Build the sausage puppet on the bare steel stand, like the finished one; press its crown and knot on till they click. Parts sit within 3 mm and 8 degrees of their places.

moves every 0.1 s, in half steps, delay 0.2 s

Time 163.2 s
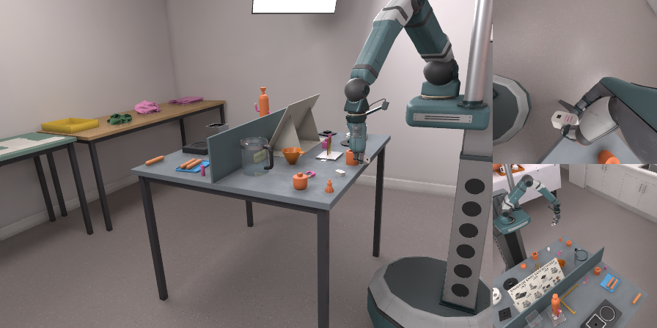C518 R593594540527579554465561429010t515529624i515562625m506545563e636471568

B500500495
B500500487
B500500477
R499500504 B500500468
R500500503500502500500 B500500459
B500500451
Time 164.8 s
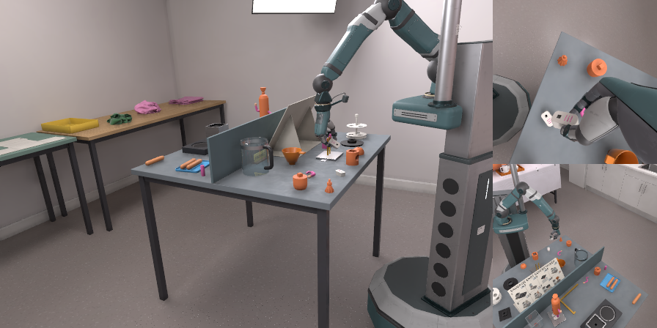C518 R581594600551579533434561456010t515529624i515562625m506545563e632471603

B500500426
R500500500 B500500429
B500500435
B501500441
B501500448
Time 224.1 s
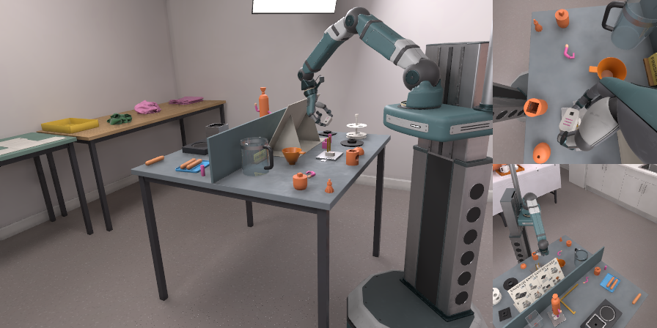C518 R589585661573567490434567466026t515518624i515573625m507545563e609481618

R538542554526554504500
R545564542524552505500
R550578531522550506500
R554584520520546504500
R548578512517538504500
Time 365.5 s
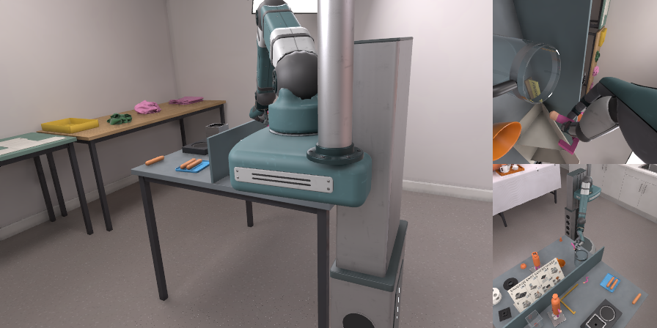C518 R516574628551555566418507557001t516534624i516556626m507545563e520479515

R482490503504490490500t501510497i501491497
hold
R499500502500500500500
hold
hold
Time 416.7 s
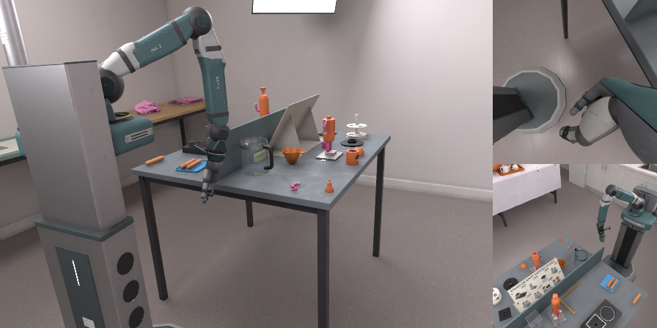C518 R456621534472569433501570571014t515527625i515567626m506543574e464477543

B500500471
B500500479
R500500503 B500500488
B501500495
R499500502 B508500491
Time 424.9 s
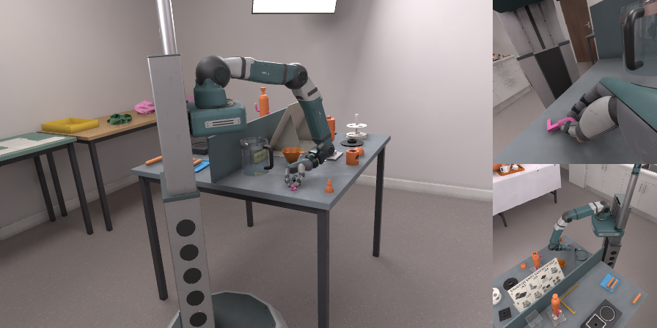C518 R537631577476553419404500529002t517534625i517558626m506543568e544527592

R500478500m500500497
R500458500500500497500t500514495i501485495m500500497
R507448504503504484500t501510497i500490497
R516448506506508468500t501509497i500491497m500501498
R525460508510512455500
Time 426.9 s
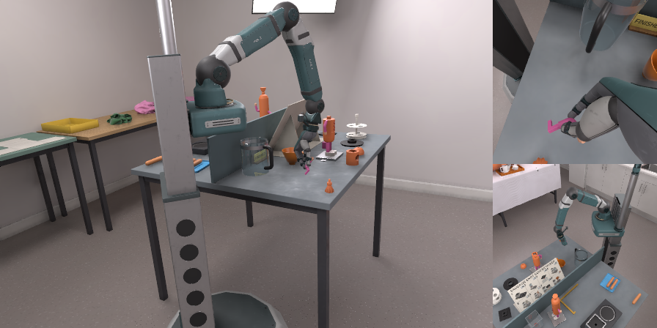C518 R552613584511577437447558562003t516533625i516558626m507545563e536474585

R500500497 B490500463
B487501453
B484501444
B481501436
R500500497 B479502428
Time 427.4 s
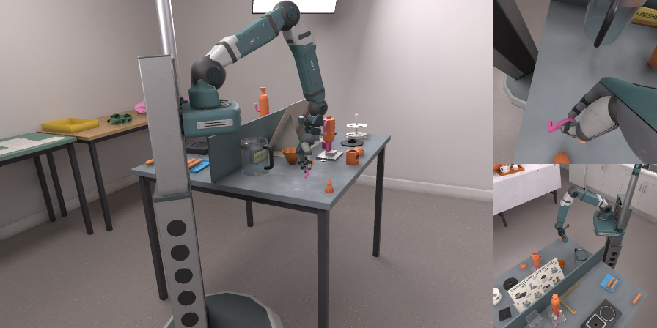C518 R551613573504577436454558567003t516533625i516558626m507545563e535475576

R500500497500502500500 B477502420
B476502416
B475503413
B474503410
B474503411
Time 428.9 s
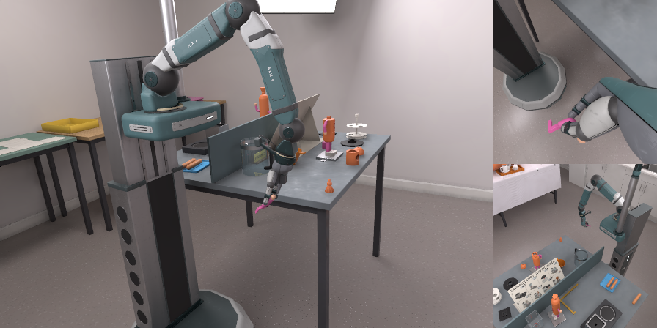C518 R507613500457577453518558579003t516533625i516558626m507545563e499475514

R500500503500498500500 B494502483
R503500503 B498502493
B504502495
B513502486
B524501471
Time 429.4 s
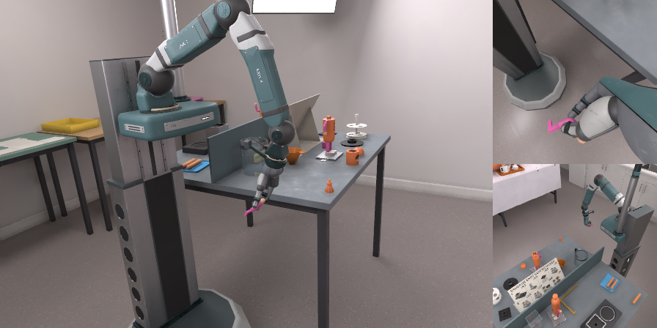C518 R501613496454577456523558578003t516533625i516558626m507545563e493475510

R500502494 B535500456
Rt501510497 B544499444
B551498436
R500500497500502500500 B557497429
Rt501509497 B562496424
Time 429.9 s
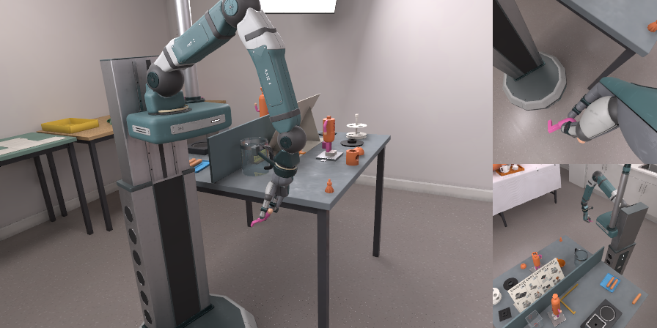C518 R506613474449577462532558575003t516534625i516558626m507545563e499475492

B565495422
B566495422
B565495424
B562495428
B558495434
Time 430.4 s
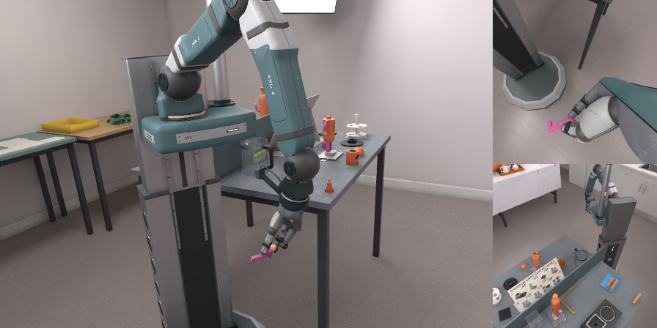C518 R505613427440577477551558563003t516534625i516559626m507545563e503475447

B551496443
B543496453
B533497464
B523498477
R502498504t501511497i502490497 B512498490
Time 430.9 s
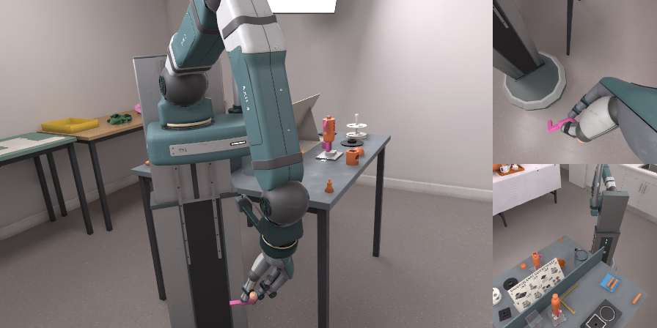C518 R494613389437577491564558550003t516534625i516559626m507545563e496475408

R503498505500498500500t501510497 B505498502
Rt501509497i501491497 B505498515
B510498529
B515499543
R504500498 B519499557
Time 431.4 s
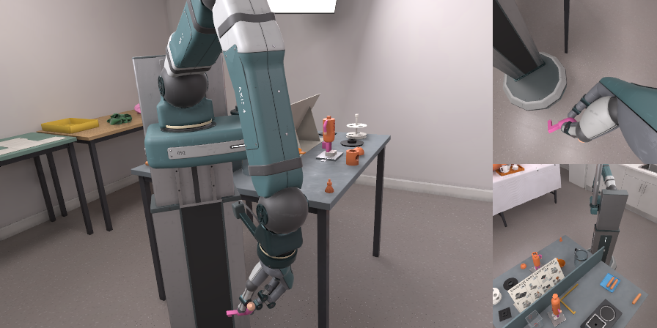C518 R495613384437577491564558550003t516534624i516559626m507545563e495475400

B523500567
R502500501 B525500575
B526500579
B526501579
B524501577
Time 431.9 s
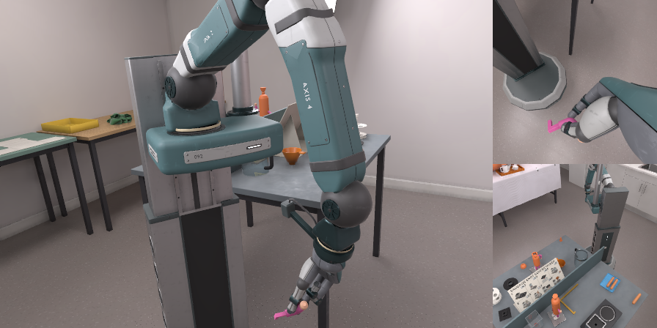C518 R519613383440577478551558563003t516534624i516558626m507545563e514475398

B521501569
B518500557
B514500544
B509500529
hold
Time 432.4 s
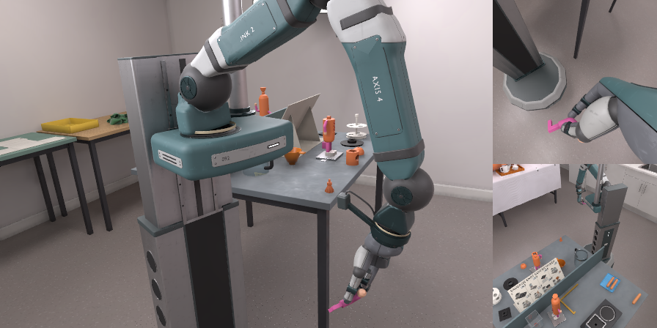C518 R543613388447577465536558573003t516534624i516558626m507545563e536475403

R496500499
R497500497
hold
hold
hold
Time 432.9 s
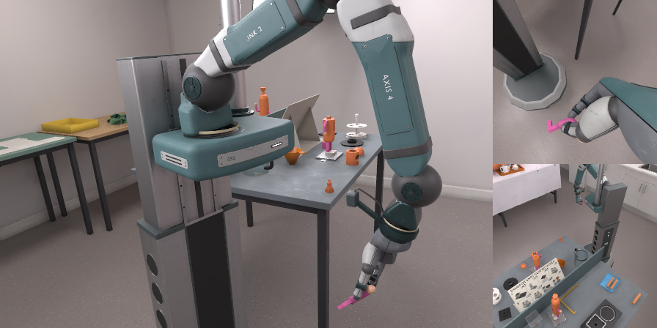C518 R546613390448577463533558574003t516534624i516558626m507545563e540475404

hold
R503500500500502500500
R514498499497512503500
R527494500495524506500
R542490497492538509500
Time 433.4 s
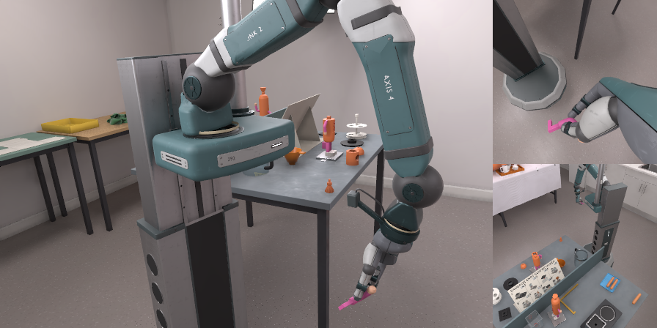C518 R547613390447576463534559573003t516534624i516558626m507545563e540475404

R552490495491550513500
R556488496490554515500
R556488496487556515500
R555488495485556514500
R553490494485554514500
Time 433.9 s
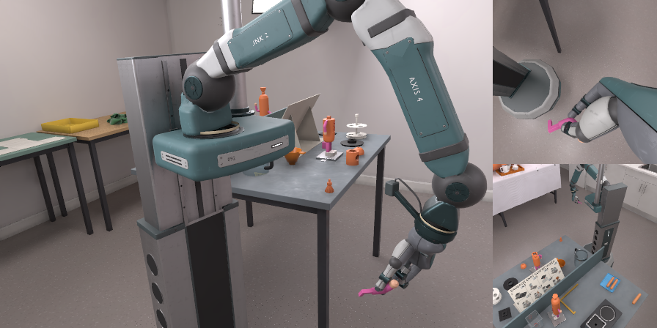C518 R559610390427567484553569549003t516534624i516558626m507545563e544480405

R551490494487552515500
R548488494485550514500
R538490496488540511500
R524494497492528506500
R511498499496514505500
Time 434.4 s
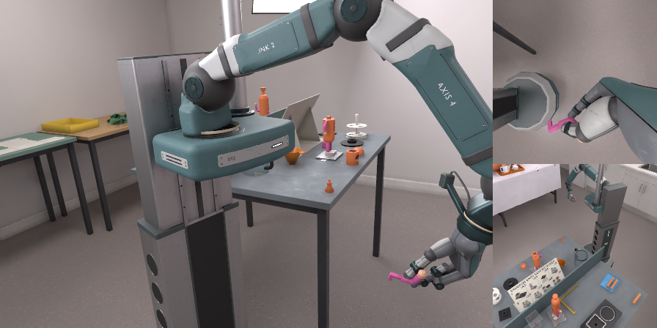C518 R573606390418556515558581511003t516534624i516558626m507545563e548487405

R504500498499504502500
hold
hold
hold
B502500503
B505500507
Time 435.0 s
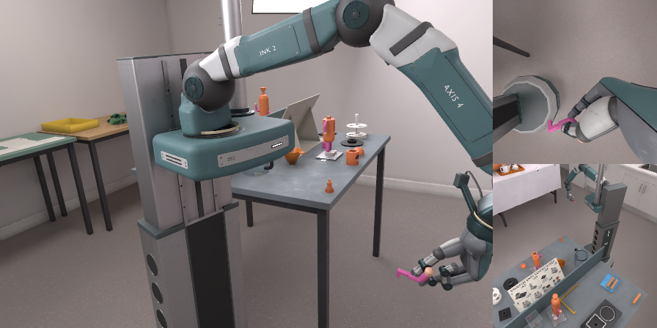C518 R575606390419554521556583503003t516534624i516558626m507545563e548490405

R500500500 B509500512
B513500517
B517500522
B521501528
B525501533
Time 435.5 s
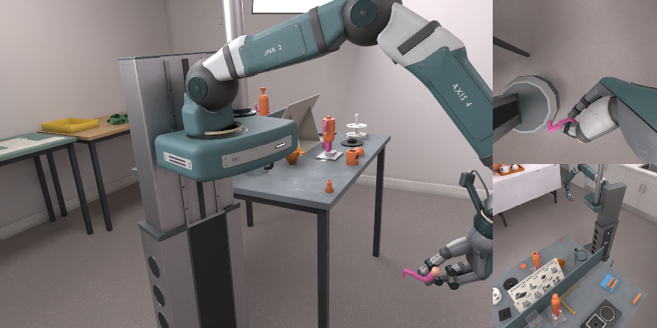C518 R579606390418554519556583504003t516534624i516558626m507545563e552490404

R502500501 B528501536
B531502540
B535502545
B538502548
B541503551
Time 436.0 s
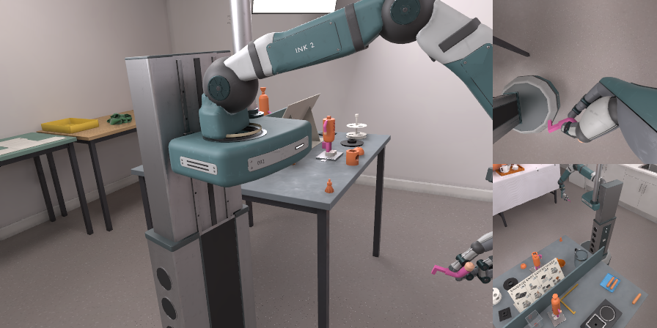C518 R596606392417554509555583511003t516534624i516558626m507545563e567490404

B545503555
B548503556
B551504559
B553504562
R500500503 B556504563
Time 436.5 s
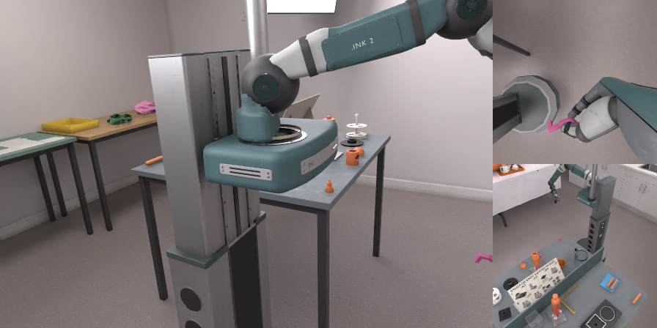C518 R623606402416554493552583521003t516534624i516558626m507545563e593490408

B558504566
B561505569
B563505571
B565505572
B566505574
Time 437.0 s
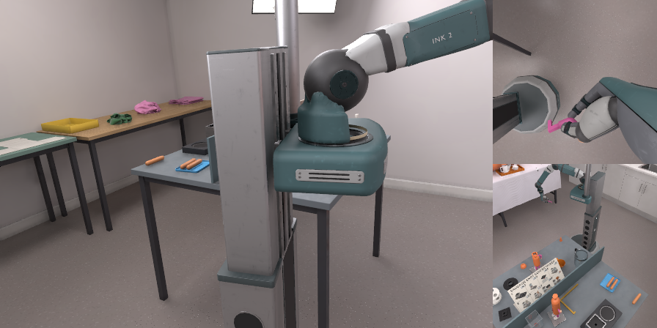C518 R655606422421554472545583534003t516534624i516558626m507545563e624490420

B568506576
B569506578
B570506579
B571506580
B573506581
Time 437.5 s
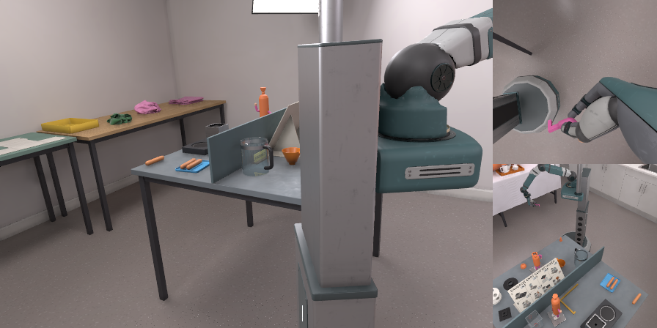C518 R686606454433554450533583545003t516534624i516558626m507545563e657490443

B573507582
B574507584
B574507582
B574507581
B573507582
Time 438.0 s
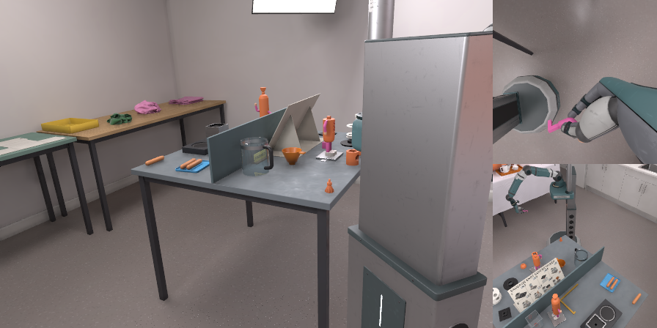C518 R706606498452554431516583554003t516534624i516558626m507545563e682490478

B573506580
B573506579
B572506580
B571506579
B570506576
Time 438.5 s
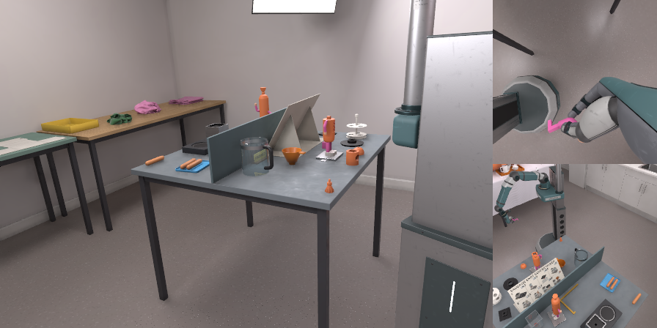C518 R712606547478554419498583556003t516534624i516558626m507545563e696490521

B568505574
B567505572
B565505571
B564505569
B562504566
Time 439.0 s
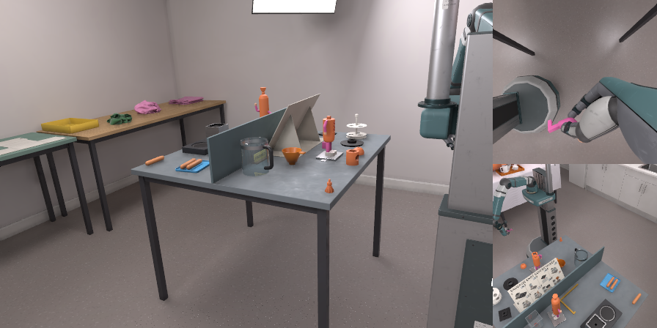C518 R702606593504554416481583553003t516534624i516558626m507545563e694490562

B559504563
B557503561
B555503558
B552503556
B549502554
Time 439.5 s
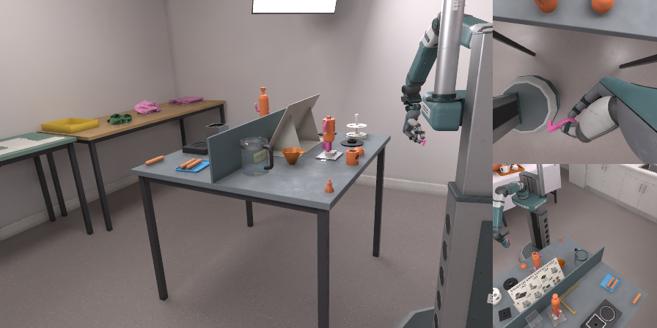C518 R681606629527554420467583545003t516534624i516558626m507545563e683490597

B547502549
B544502547
R502500501 B541502544
B537501540
B534501536
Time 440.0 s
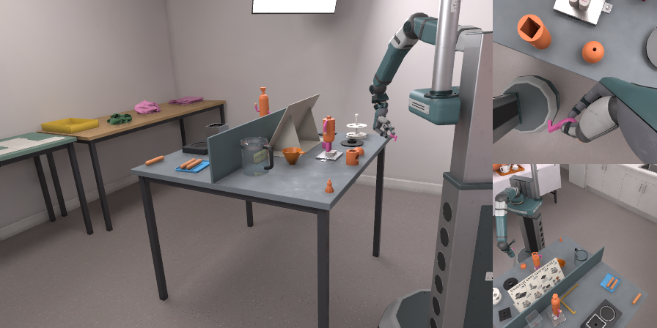C518 R659606652543554428458583537003t516534624i516558626m507545563e667490622

B531501533
B528501529
B524500524
B520500520
R503498500 B516500518
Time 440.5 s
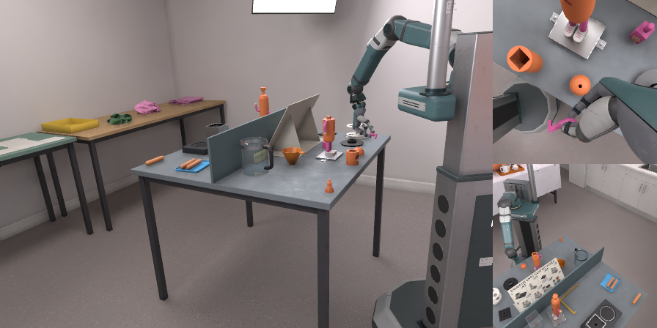C518 R641606666554554435453583530003t516534624i516558626m507545563e653490637

R503498500 B513500515
B510500511
B506500508
hold
hold
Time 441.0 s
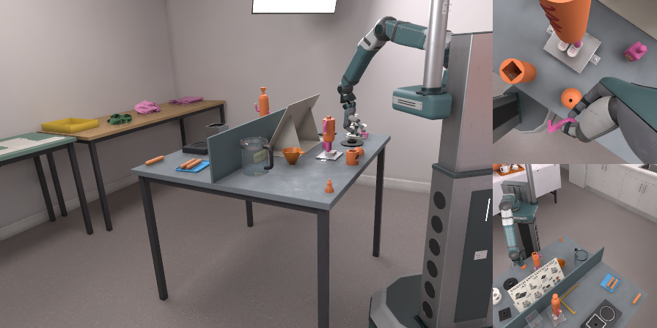C518 R633606671557554439451583528003t516534624i516558626m507545563e647490644

R501500498
hold
hold
hold
R498496499500502500500
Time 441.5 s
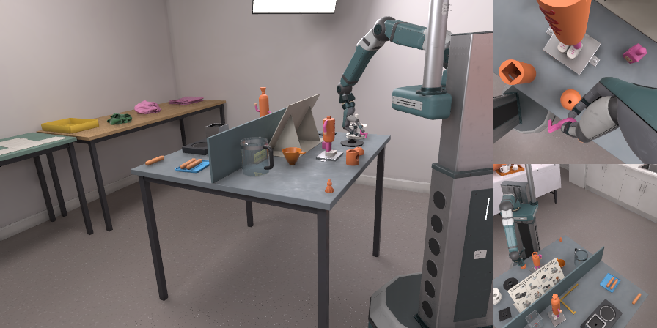C518 R632606671558554439451583527003t516534624i516558626m507545563e647490644

R489482501502512494500
R478466504504526490500
R464446505504540483500
R452432506506550478500
R449426506510552477500
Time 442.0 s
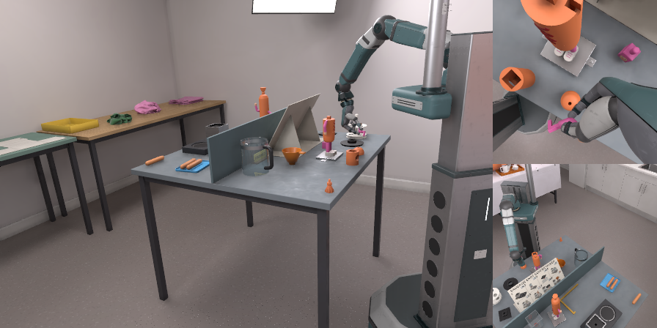C518 R630602671554553434457584533003t516534624i516558626m507545563e646488643

R450424509510554477500
R447428515508554475500
R442434527507554474500
R436448540507552474500t500511497i502490497
R438466547507546477500t500513496i502488496
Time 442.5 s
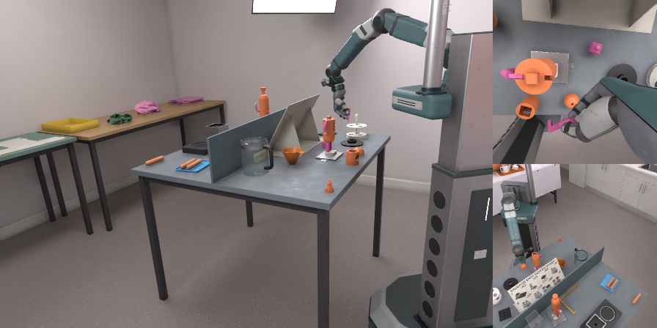C518 R614582673528550418498586552003t516534624i516558626m507545563e643482638

R457496534503530484500t500514496i502487496
R481522515501512493500t501515495i502485495m500500499
R496522505500504497500t501514496i502486496
Rt501508498i502491498
R502502501
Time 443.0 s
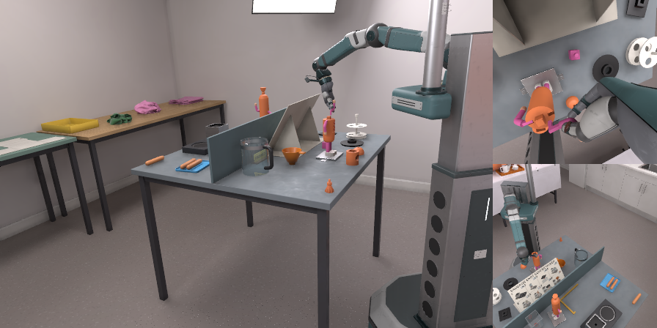C518 R600576682508551415530580551002t516534624i516559626m507545563e638496641

Ri501491497m500500501
R502502501502500501500t501509497
R503506503502502501500
R503512503503504500500
R500514503
